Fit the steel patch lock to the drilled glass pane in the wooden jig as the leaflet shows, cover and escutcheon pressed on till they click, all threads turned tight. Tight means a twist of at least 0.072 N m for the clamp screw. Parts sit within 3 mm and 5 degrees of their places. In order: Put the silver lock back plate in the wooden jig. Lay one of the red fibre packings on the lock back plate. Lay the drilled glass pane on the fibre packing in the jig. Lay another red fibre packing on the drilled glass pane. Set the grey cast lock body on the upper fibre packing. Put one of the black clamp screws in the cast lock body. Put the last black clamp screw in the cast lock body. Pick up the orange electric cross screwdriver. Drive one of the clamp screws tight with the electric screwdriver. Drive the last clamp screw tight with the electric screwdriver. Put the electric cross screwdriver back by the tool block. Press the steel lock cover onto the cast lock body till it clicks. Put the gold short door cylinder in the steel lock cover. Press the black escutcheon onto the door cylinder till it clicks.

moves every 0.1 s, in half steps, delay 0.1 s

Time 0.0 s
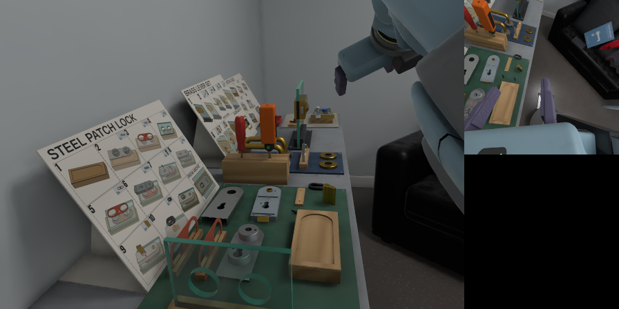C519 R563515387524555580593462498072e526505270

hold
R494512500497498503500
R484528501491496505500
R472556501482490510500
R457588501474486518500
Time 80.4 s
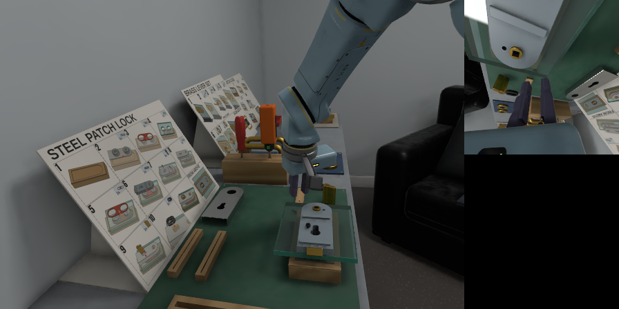C519 R529581408498599516405503470017e551482336

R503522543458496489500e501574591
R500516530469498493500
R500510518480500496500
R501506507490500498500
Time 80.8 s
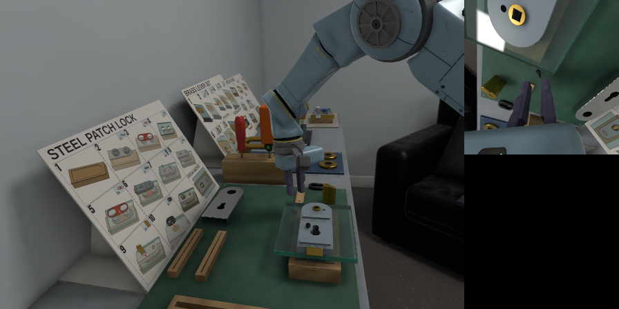C519 R529586417506599486406501467017e552496355

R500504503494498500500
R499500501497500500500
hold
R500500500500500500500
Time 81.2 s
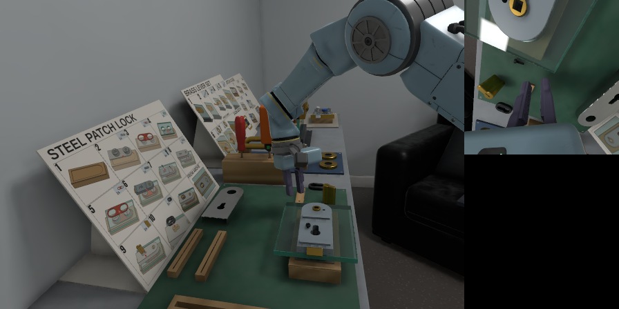C519 R530587418507598481406500467017e552500358

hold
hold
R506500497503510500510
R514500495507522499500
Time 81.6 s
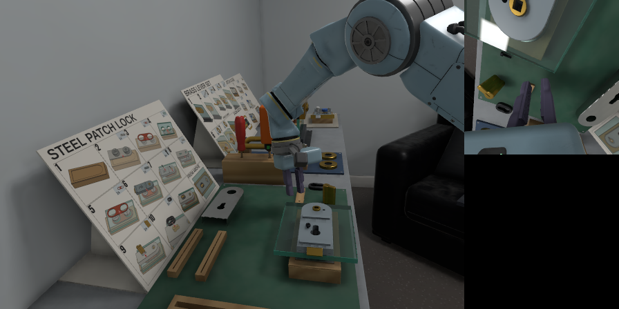C519 R530587418507598481406500467017e552500358

R526500493513538496500
R535502491517552498500
R540502488518560500500
R539500489517560501500
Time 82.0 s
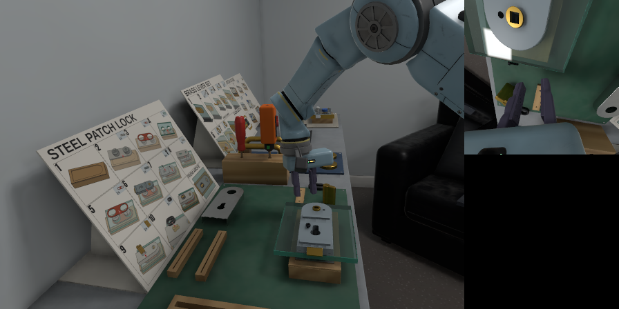C519 R535587416504599488400503494027e552495354

R530500492514548501500
R522500494510532502500
R514500495506520500500
R509500498503512500500
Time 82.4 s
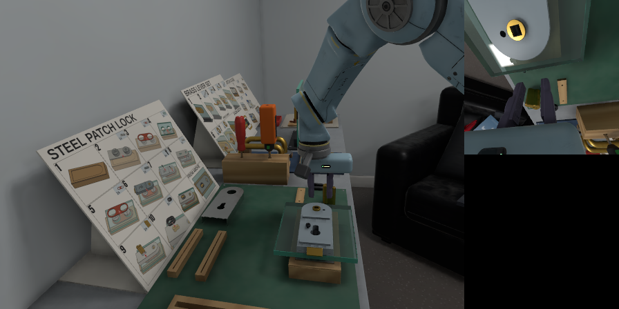C519 R542587415500600499405501530027e552489348

hold
R501500499500502500500
R501500499
hold
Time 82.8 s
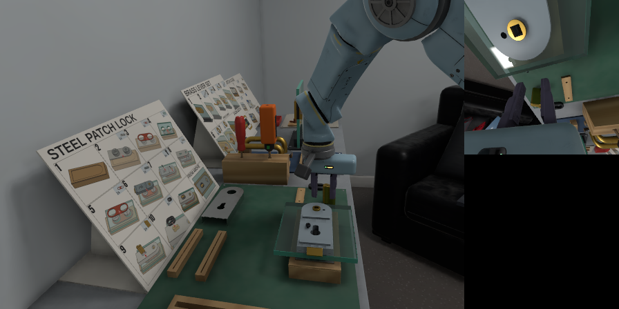C519 R543587414500600500407500536027e552489347

hold
R504508499
R509518498
R511530498
R511540498
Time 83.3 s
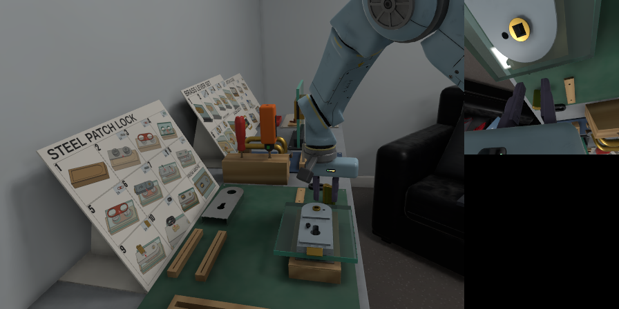C519 R544590414500600500407500536027e552489348

R510542499
R507538499
R503528497
R501514499
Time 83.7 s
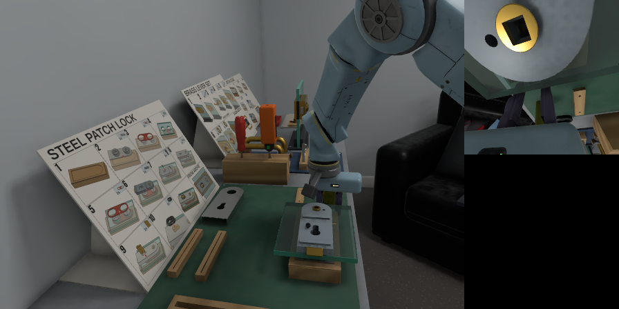C519 R546599413500600500407500536027e552493351

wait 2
R500500500
hold
R500500500500498500473
hold
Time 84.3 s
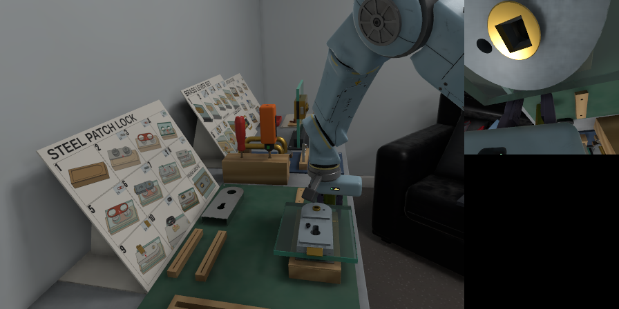C519 R546600413500600500407500536027e552493352

hold
hold
hold
hold
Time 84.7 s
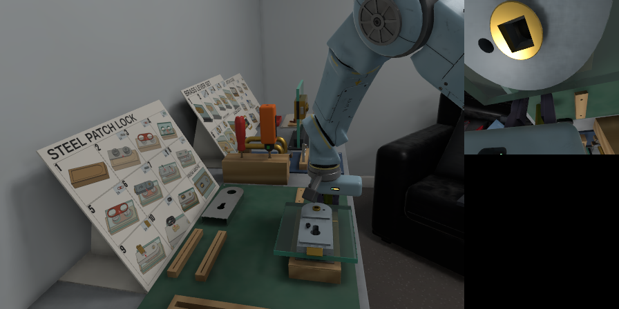C519 R546600413500600500406500535019e552493352

hold
R500494500
R499484501
R493474507
R482470513
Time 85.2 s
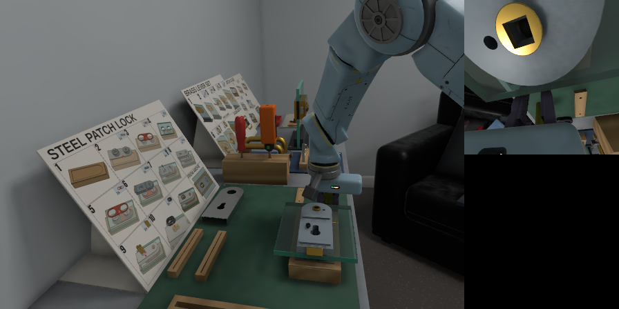C519 R546598413500600500406500535019e552493351

R462472529
R441480542
R425488554
R420494558
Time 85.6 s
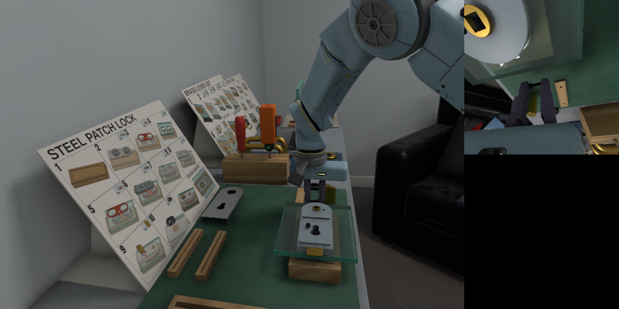C519 R538592419500600500406500535019e549495352

R429502553
R442512544
R465524526
R482534513
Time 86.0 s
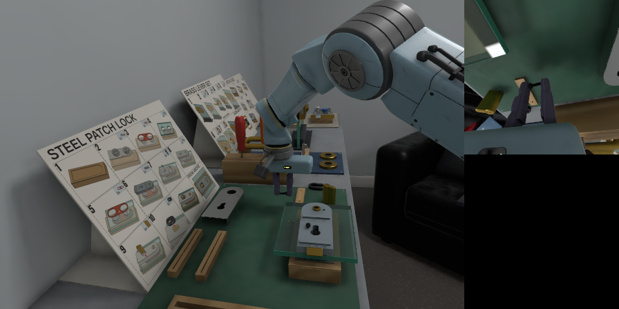C519 R523593430501600500406501535019e544508358

R494530505
R499522501
R500514500
hold
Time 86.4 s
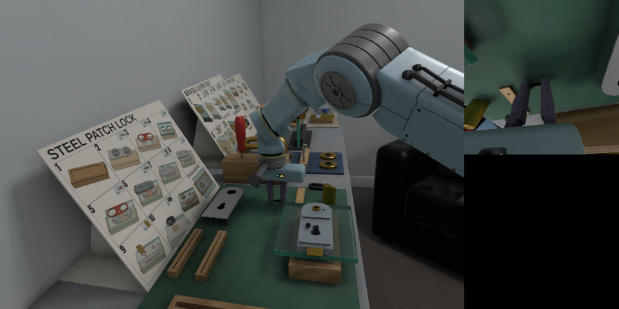C519 R520599432500600500406500535019e542513361

R500502500
hold
hold
R500500500500500500510
R500500500500500500508
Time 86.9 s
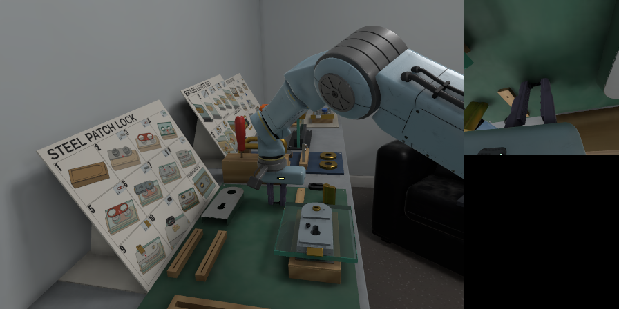C519 R520600432500600500406500535019e542513361

hold
hold
hold
hold
hold
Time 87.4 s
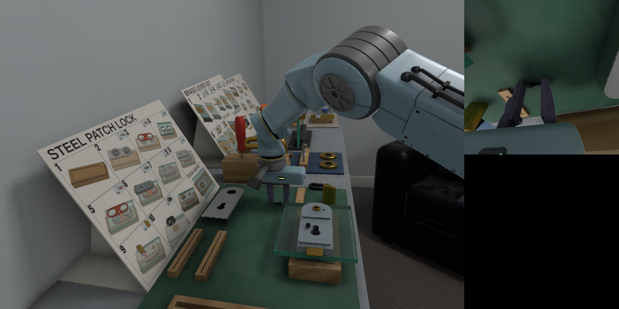C519 R520600432500600500406500535027e542513361

hold
R499494501
R499482501
R500468500
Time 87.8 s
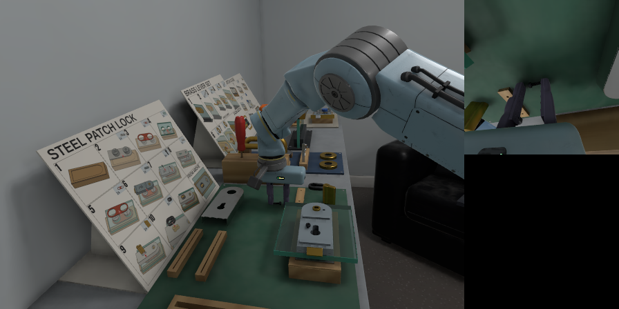C519 R520599432500600500406500535027e542513361

R500456500
R500446500
R500442500
R500446497501496501500
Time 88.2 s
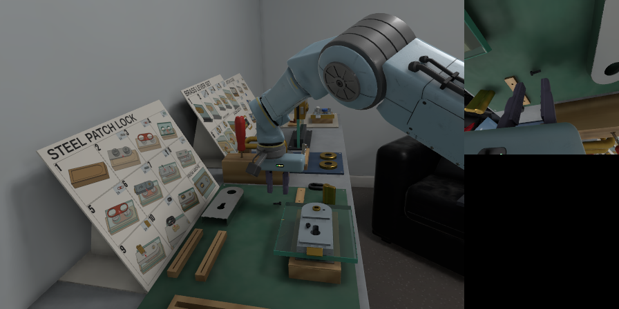C519 R520590432500600500406500535027e544509359

R501458499504482504500
R503474497505466509500e519470491
R507492496509448513500e529466493
R510506493513432518500e543462499
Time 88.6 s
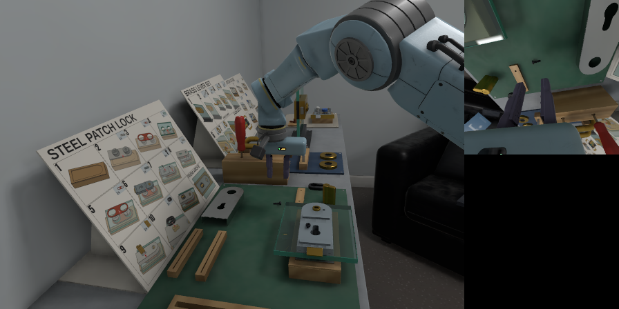C519 R520581432496600502402496522027e547503357

R512512495519426518500e552462504
R510514493523426517500
R509512492525426516500
R510512493528426513500
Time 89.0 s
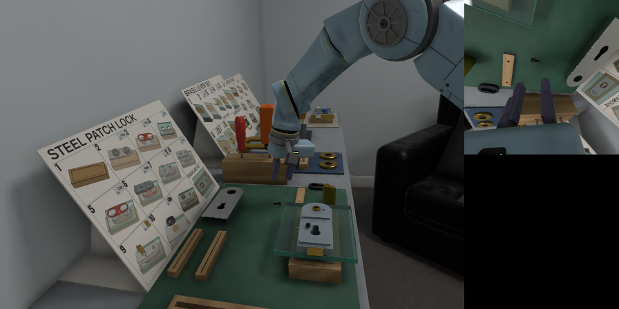C519 R523583431480598509407484468027e557495357

R512512495532428512500
R509512492532432512500
R507508493529444509500
R506506495522458507500
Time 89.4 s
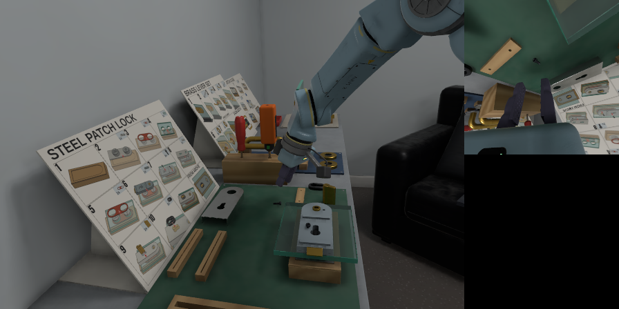C519 R525586429463591516444491418027e576490362

R503504497515472505500
R503504500510484502500
R501502499504492502500
R501502499501496501500
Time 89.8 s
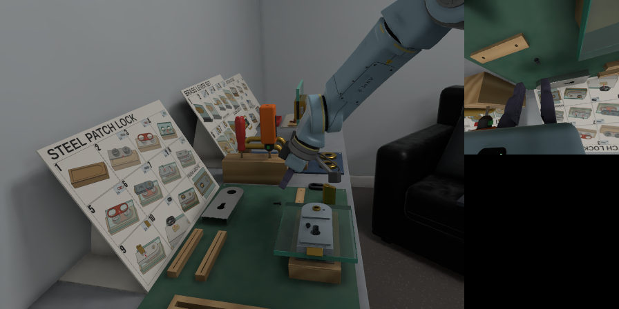C519 R526587429457589518460499408027e581490364

hold
hold
hold
R497510500500498500490
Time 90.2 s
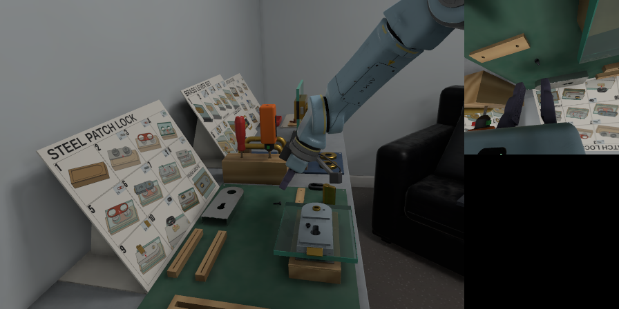C519 R526587429456588517462500407027e582490365

R494522503500496500500
R491534505500494500500
R490544507500492500500
R490542507501492499500
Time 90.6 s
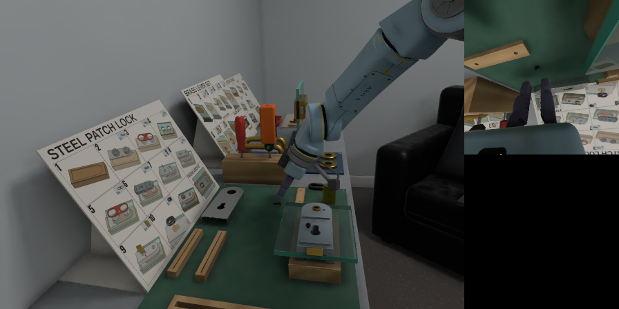C519 R524593429456588516466500406017e581493367

R493532504
R496520501500498500500
R498510504
R500504503
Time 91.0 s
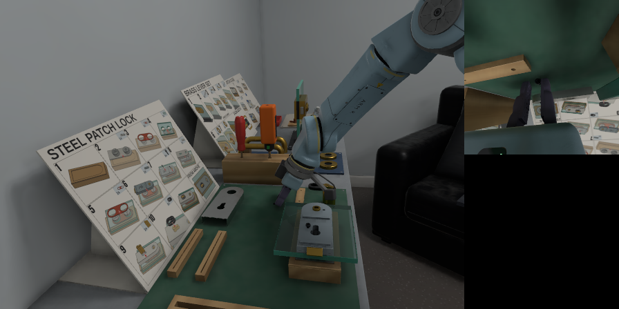C519 R523599430456588515469500405017e581499371

hold
hold
hold
hold
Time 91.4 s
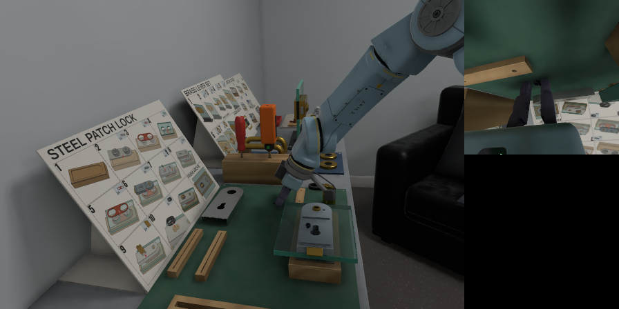C519 R523599430456588515469500405017e581499372

hold
R500500500500500500483
hold
hold
hold
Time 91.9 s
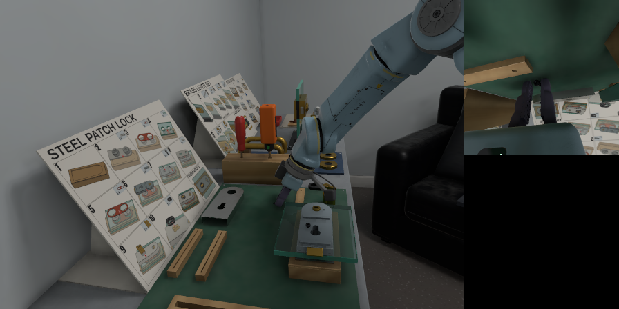C519 R523599430456588515469500405011e581499372

hold
hold
R500496500
R501488499501498499500
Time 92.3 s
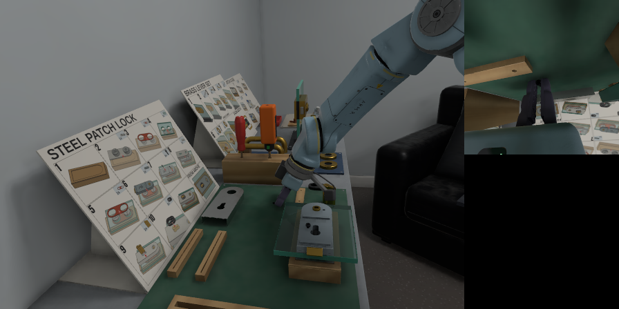C519 R523599430456588515469500405008e581499372

R505476493510490496500
R508466485520478493500
R513460475532466488500
R517460468543456483500
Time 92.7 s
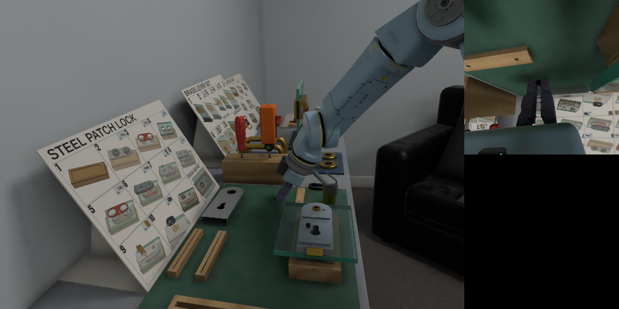C519 R524595429457588518477508403008e582495369

R520462466549450477500
R519464464548448473500
R520470463548448470500
R520476463547450469500
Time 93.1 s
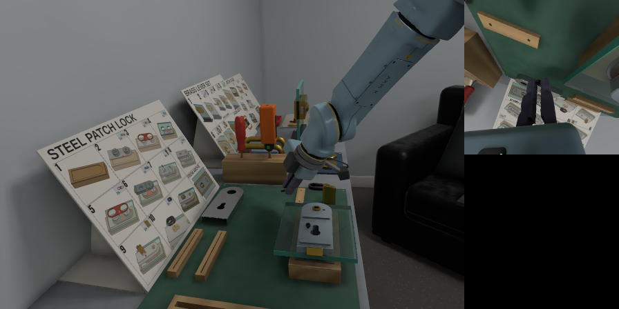C519 R529585420462585536522546414008e583481355

R520478463546452464500
R519480464543454461500
R519484467540458461500
R519486470537462464500e444482437
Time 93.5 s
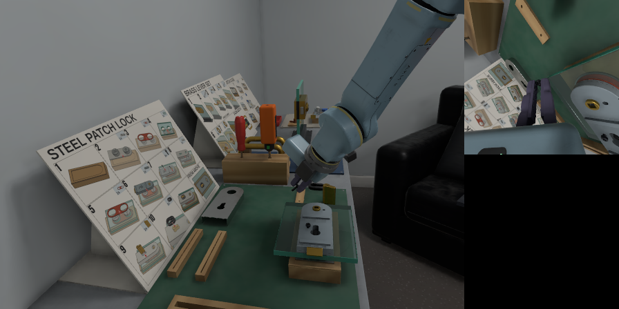C519 R532581413468580550559558444008e576475343

R516488470535464464500e451488442
R517494471532466461500
R516498473531468459500
R517500471531470459500
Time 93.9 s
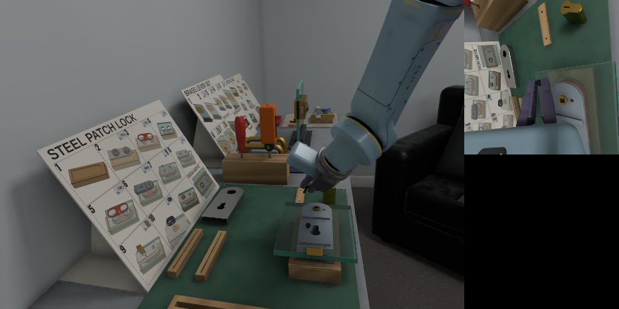C519 R536578406474573563586548481008e564472330

R519504470531468456500
R517506468530470452500
R514504474525476459500
R511502479520482469500
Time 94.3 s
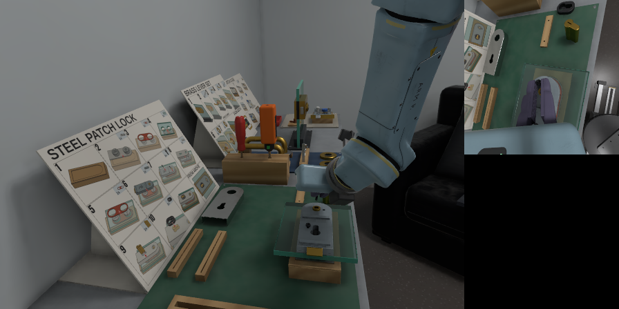C519 R540578400480565573598517511008e549475318

R511504488513488478500
R505504493506494486500
R503502497503496495500
R500500497503498497500
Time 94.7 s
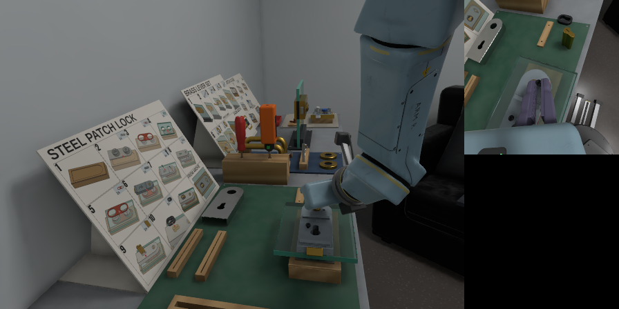C519 R542579396484560578597497522008e541479312

hold
hold
hold
hold
hold
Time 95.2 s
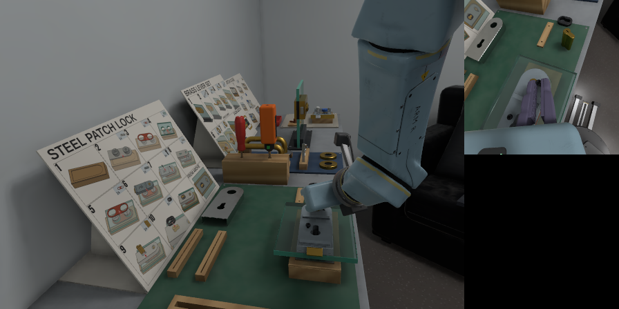C519 R542579396484559579597496523008e541480311

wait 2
R500502500
R500504500
R500508500
R499510499
R497510500
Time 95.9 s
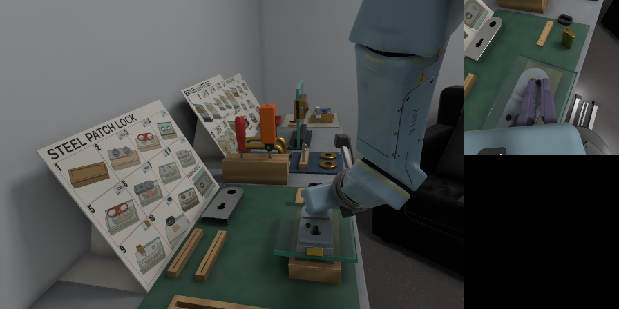C519 R542580396484559579597496523008e540480312

R497510500
R500510500
R500510500
R500508500
